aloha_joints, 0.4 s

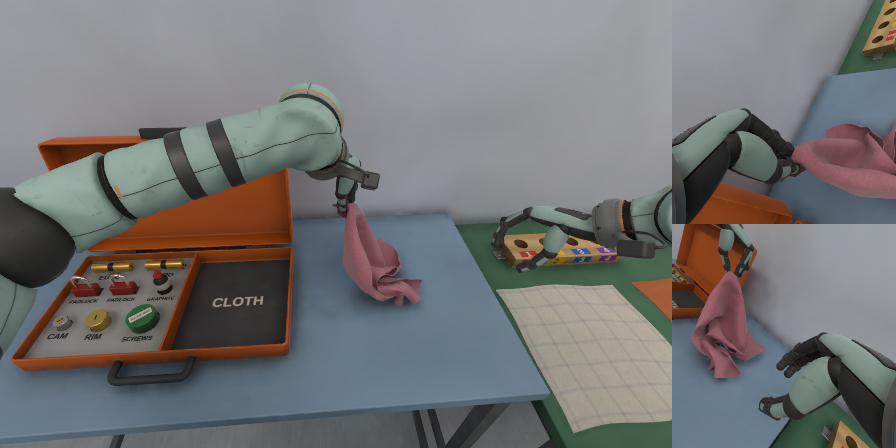R joints 48 99 -44 111 130 -37 9, 492 -306 145, 2 41 -91, 92 35 17, 37, tips 12 14 105, 18 64 105, 3 64 105. L joints 97 31 -63 83 86 -86 75, 586 -55 182, 5 -2 -100, -91 42 -5, 0, tips 11 -31 104, 18 -40 105, 3 -41 105. Torso joints 219. Base. Camera 163 -8 492, 77 -6 -64, -6 -100 1
[1.695, 0.538, -1.107, 1.448, 1.500, -1.503, 1.303, 0.00, 0.011, -0.031, 0.104, 0.018, -0.040, 0.105, 0.003, -0.041, 0.105, 0.838, 1.733, -0.762, 1.945, 2.276, -0.650, 0.152, 0.46, 0.012, 0.014, 0.105, 0.018, 0.064, 0.105, 0.003, 0.064, 0.105, 0.219, 0.000, 0.000, 0.000]

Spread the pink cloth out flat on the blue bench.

[1.696, 0.539, -1.107, 1.452, 1.500, -1.504, 1.306, 0.00, 0.018, -0.067, 0.083, 0.014, -0.017, 0.090, 0.005, -0.028, 0.097, 1.037, 1.416, -0.805, 1.726, 2.160, -0.955, 0.109, 0.32, 0.014, 0.025, 0.103, 0.018, 0.056, 0.104, 0.004, 0.061, 0.105, 0.219, 0.000, 0.000, 0.000]
